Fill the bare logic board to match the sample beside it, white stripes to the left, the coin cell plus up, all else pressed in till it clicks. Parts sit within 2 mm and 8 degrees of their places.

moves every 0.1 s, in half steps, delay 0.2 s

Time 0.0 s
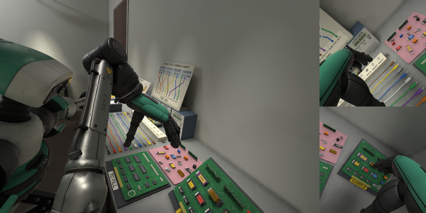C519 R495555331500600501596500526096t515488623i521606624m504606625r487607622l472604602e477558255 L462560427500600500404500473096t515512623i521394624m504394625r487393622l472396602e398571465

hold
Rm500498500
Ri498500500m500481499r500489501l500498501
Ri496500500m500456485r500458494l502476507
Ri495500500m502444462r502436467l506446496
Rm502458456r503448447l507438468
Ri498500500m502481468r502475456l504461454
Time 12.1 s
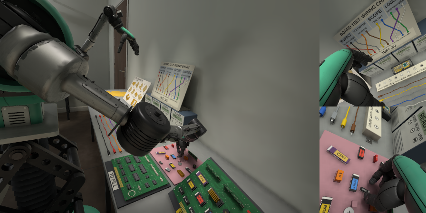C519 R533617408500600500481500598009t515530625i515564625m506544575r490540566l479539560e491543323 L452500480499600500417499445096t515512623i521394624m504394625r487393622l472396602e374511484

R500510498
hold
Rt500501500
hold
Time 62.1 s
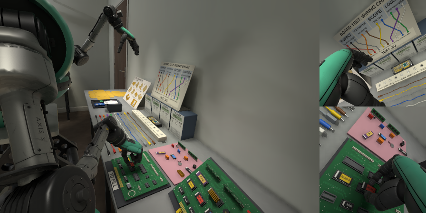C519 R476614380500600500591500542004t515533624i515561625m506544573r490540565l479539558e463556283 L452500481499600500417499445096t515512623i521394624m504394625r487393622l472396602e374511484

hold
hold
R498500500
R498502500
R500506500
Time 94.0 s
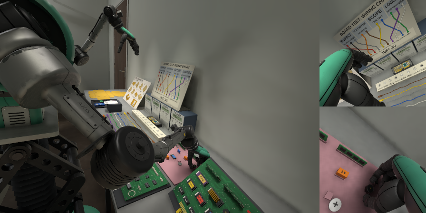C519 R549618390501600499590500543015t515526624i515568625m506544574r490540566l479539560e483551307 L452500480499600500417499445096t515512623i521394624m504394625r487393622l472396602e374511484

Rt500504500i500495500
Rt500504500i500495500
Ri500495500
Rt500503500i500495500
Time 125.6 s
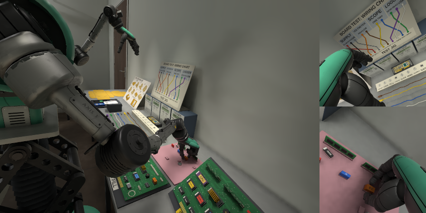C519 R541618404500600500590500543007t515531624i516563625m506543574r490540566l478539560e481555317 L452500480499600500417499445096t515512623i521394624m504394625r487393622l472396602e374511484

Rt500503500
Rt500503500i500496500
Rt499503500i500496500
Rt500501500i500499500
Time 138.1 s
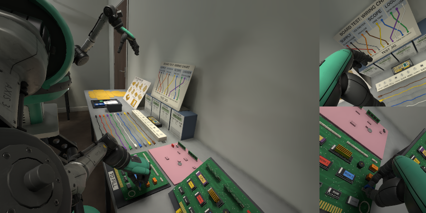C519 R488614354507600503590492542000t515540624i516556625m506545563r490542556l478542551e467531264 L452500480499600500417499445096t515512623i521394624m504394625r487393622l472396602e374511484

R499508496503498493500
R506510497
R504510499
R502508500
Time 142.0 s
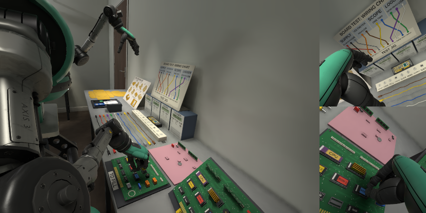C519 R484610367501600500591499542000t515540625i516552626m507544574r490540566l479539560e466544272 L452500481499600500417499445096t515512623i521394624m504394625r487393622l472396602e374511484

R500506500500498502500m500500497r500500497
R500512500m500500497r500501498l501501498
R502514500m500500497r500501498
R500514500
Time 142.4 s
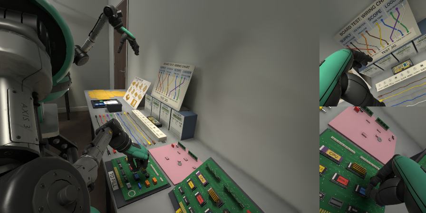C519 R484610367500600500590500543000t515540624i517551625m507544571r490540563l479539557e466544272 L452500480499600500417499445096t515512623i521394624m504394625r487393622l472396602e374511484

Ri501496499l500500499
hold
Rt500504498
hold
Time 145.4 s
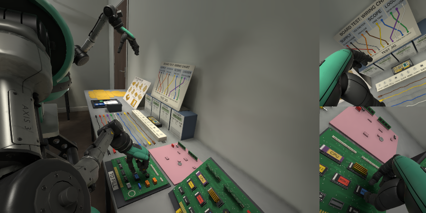C519 R486609370500600499590500543006t515531624i515562625m507544574r490540565l479539559e467547275 L452500480499600500417499445096t515512623i521394624m504394625r487393622l472396602e374511484

R566490589e525546587
R567494593e528536592
R569498593e526528595
R569498593e523520598
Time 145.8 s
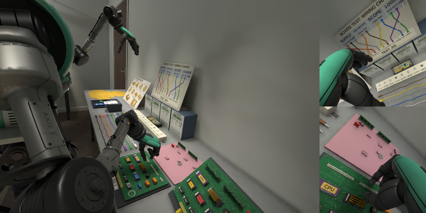C519 R498606387499600499590501543007t515531624i515562625m507544574r490540566l479539559e471556293 L452500480499600500417499445096t515512623i521394624m504394625r487393622l472396602e374511484

R569500593e523512598
R567502593502502500500e521502600
R569504593
R568506591
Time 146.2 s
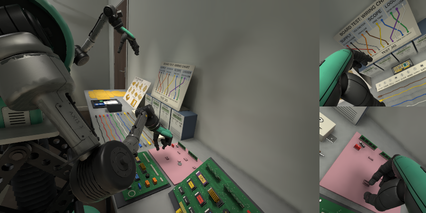C519 R510606405499600499590501543007t515531624i515562625m507544574r490540566l479539559e475559309 L452500480499600500417499445096t515512623i521394624m504394625r487393622l472396602e374511484

R558510579
R546514562
R532522541
R518526521
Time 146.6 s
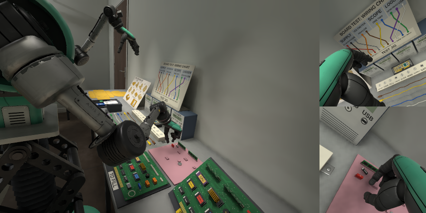C519 R524608426498600499590502543007t515531624i515562625m507544574r490540566l479539559e478556334 L452500481499600500417499445096t515512623i521394624m504394625r487393622l472396602e374511484

R507520505502500498500
hold
R500502498
hold
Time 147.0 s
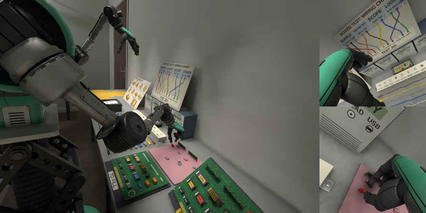C519 R527612430499600499590501543007t515531624i515562625m507544574r490540566l479539559e477555338 L452500481499600500417499445096t515512623i521394624m504394625r487393622l472396602e374511484

R500502500
R500508500502498500500
R498516498502496498500
R498522498
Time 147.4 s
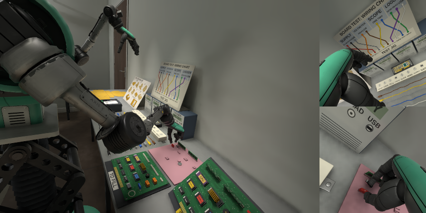C519 R528612430499600499590501543007t515531624i515562625m507544574r490540566l479539559e477555338 L452500481499600500417499445096t515512623i521394624m504394625r487393622l472396602e374511484

R500520498
R500516500
R500512500
hold
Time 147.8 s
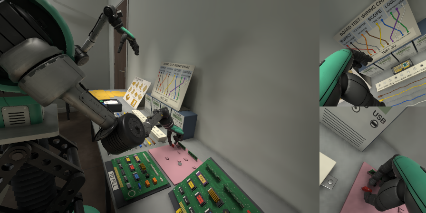C519 R527616430500600500589500545007t515531624i515562625m507544574r490540566l479539559e476556338 L452500480499600500417499445096t515512623i521394624m504394625r487393622l472396602e374511484

R500502500
hold
hold
Rt500503500i500497500
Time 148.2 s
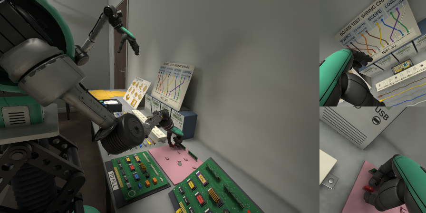C519 R527618430500600500589500545007t515531624i515562625m507544574r490540566l479539559e476556338 L452500480499600500417499445096t515512623i521394624m504394625r487393622l472396602e374511484

Rt500505500i500495500
Rt500505500
Rt500505500i501494500
Rt500505500i501495500
Rt500505500i501494500
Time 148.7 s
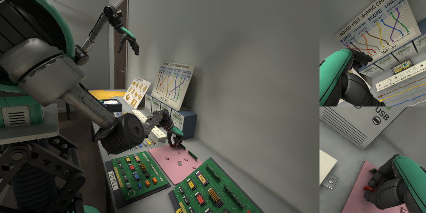C519 R527618430500600500589499545001t515535624i516558626m507544574r490540566l479539559e476556339 L452500481499600500417499445096t515512623i521394624m504394625r487393622l472396602e374511484

Rt500502499i500497499
Rt501506497i501492497m500500499r500500499l500500499
Rt501511496i502488495m500500497r500500497l501500497
Rt501513495i502488495
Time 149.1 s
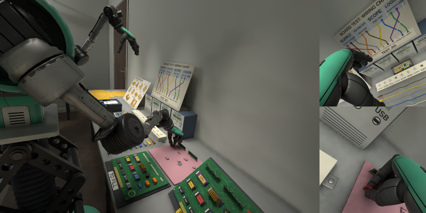C519 R527617430501600500589499545000t515537625i516555626m507544574r490540566l479539559e476556338 L452500480499600500417499445096t515512623i521394624m504394625r487393622l472396602e374511484

R500498500t501514495i502488495m500500497r500500497
R498490500m500500497r500500497l501501498
R498478498t502513496m500500497l501500498
R497464486t502512496m500500497r500500497l500500498
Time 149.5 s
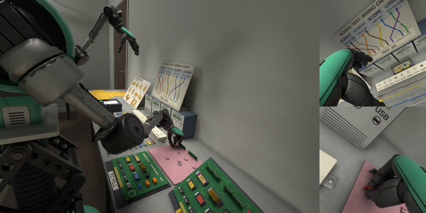C519 R527618430500600500589500545000t515538624i516554625m507544571r490540563l479539557e476556338 L452500481499600500417499445096t515512623i521394624m504394625r487393622l472396602e374511484

R493454473m500500497r500500497l500500498e515500459
R483458444502502498500e511506429
R474470417m500500497r500501498l500501498
R468480398502500498500
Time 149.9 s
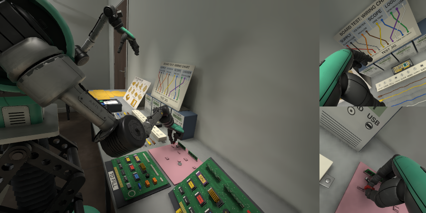C519 R527611428501600501590499545000t515538624i516554625m507544568r490540559l479539554e478556334 L452500481499600499417499445096t515512623i521394624m504394625r487393622l472396602e374511484

R465488393500500498500m500500497r499501498
R467494388500500498500
R467498388500500498500m500501498r499501499l500501499
R465502389502500498500e484466385
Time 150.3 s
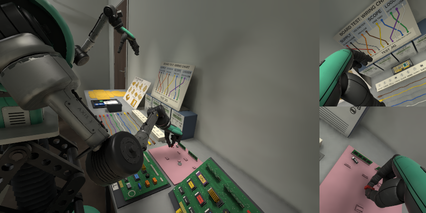C519 R520606405503600502590496544000t515538624i516554625m507544564r490541557l479540552e476557306 L452500480499600499417499445096t515512623i521394624m504394625r487393622l472396602e374511484

R465504391502502498500e483452389
R467508392500502498500r500502499
R468512398500500498500
R474522417500500498500
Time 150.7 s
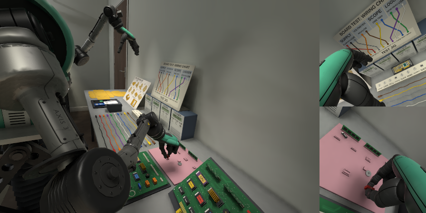C519 R514606382506600503590493543000t515538624i516554625m507545563r490542556l478541551e473548282 L452500480499600499417499445096t515512623i521394624m504394625r487393622l472396602e374511484

R481530441
R490532467
R495528487
R499516496
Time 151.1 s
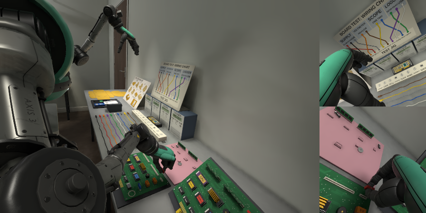C519 R509611366507600504590492542000t515538624i516554625m507545563r490543556l478541551e469541272 L452500480499600500417499445096t515512623i521394624m504394625r487393622l472396602e374511484

R500506500
hold
hold
R498500502502506498500
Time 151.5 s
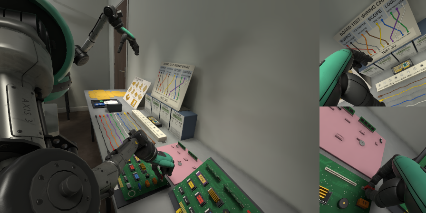C519 R509614365507600503590492542000t515538624i516554625m507545563r490543556l478541551e469541272 L452500481499600500417499445096t515512623i521394624m504394625r487393622l472396602e374511484

R499500504502510498500
R503504504502508498500
R506508499
R504512497
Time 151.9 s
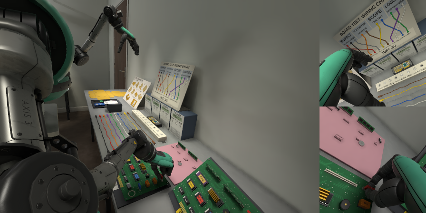C519 R509614366508600504592491538000t515538624i516554625m507545563r490543556l478541551e468543273 L452500480499600500417499445096t515512623i521394624m504394625r487393622l472396602e374511484

R502510498
R500508500
R500506500
R500506500
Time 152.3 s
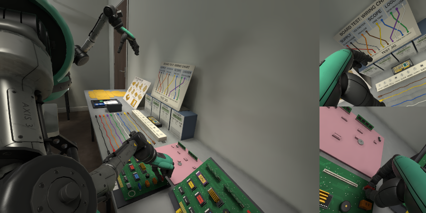C519 R510616366509600504592490538000t515538624i516553625m507545563r490543556l478541551e467544273 L452500480499600500417499445096t515512623i521394624m504394625r487393622l472396602e374511484

hold
Rt503513496
hold
Rt503509497i502491497
R500502500t501503499i501497499
R500500500t500499500i500501500
R500498500t500499500
Rt500498500i499502500
R500496500t500498500i499502500
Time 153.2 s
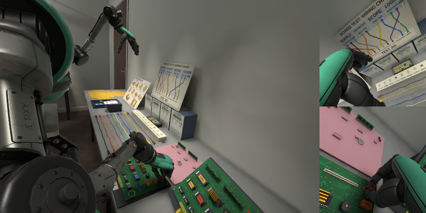C519 R510617366509600504592490538000t515537624i517555626m507545563r490543556l478541551e467544273 L452500480499600500417499445096t515512623i521394624m504394625r487393622l472396602e374511484

R500492500t500496500i499504500
R500484500t500497500m500500501
R503476504t500499500i499504500m500500502r500499502l501498503
R513466514m500499507r500498506l500498505
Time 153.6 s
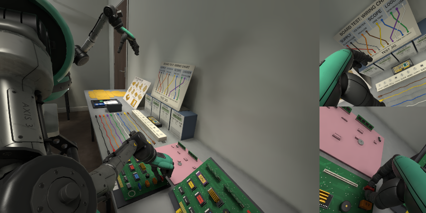C519 R510615366509600504592490538002t514534624i516557625m507545563r490543556l478541551e468544273 L452500481499600500417499445096t515512623i521394624m504394625r487393622l472396602e374511484

R525460526498498502500t501500500i500502500m500499504r500498504l500499504
R547464546499498504500m499499507r500498506l500500502
R565476563499498504500m499501504r500499505l501500502e534530561
R575486575499498504500r500499505e537534578
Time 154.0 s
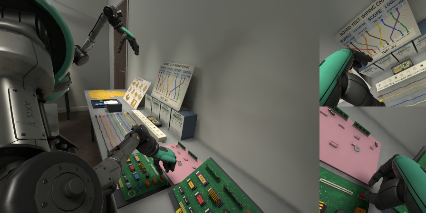C519 R513608370508600503592491539004t515533624i516561625m507544568r490541561l478540555e471545277 L452500480499600500417499445096t515512623i521394624m504394625r487393622l472396602e374511484

R578492577497498505500m500500502r500500502
R580494578499498504500r500500501l500500502
R578498579499498504500
R580500576499498504500m500500501l500500502
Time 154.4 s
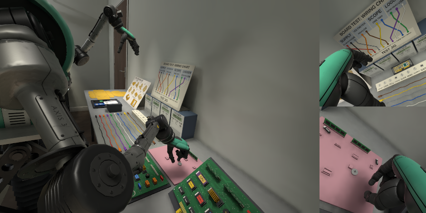C519 R529606385504600502592496540004t515533624i516561625m506544572r490540565l479539557e478551295 L452500480499600500417499445096t515512623i521394624m504394625r487393622l472396602e374511484

R577504575498498502500m500500501
R568510567500498502500
R555516555
R535522532
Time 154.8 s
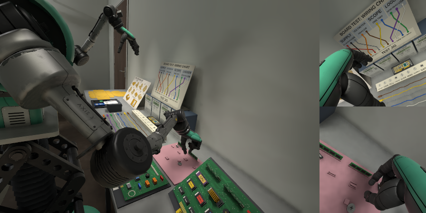C519 R543606400501600500591499542004t515533624i516561625m506544573r490540566l478539559e483552312 L452500480499600500417499445096t515512623i521394624m504394625r487393622l472396602e374511484

R517526515500500498500
R507520503
R502508500
R500502498
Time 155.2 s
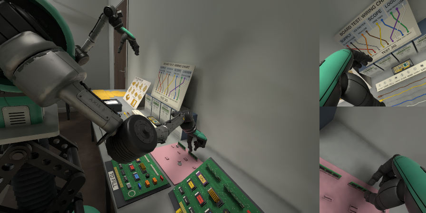C519 R551610409500600500590500543004t515533624i516561625m506544574r490540566l478539559e484551325 L452500481499600500417499445096t515512623i521394624m504394625r487393622l472396602e374511484

hold
hold
hold
R502508502
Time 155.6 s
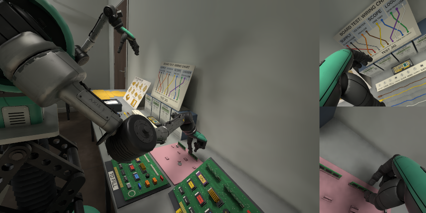C519 R551611409500600500591500543004t515533624i516561625m506544574r490540566l478539559e484551325 L452500481499600500417499445096t515512623i521394624m504394625r487393622l472396602e374511484

R505516503
R503520504500498500500
R502520500
R500518500
R500512500
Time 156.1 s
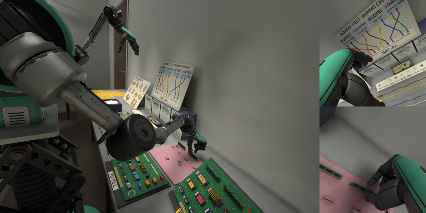C519 R552614409500600500590500543004t515533624i516561625m506544574r490540566l478539559e484552327 L452500481499600500417499445096t515512623i521394624m504394625r487393622l472396602e374511484

R500506500
hold
hold
hold
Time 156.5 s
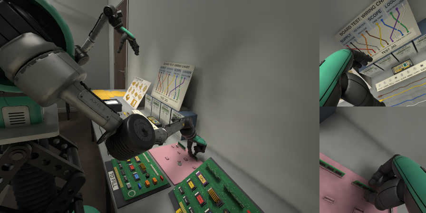C519 R552617409500600500590500543004t515533624i516561625m506544574r490540566l478539559e483552328 L452500481499600500417499445096t515512623i521394624m504394625r487393622l472396602e374511484

Rt500504500i500495500
hold
Rt500504500i501495500
Rt500504500i501494500
Rt500504500
Rt500504500i501495499
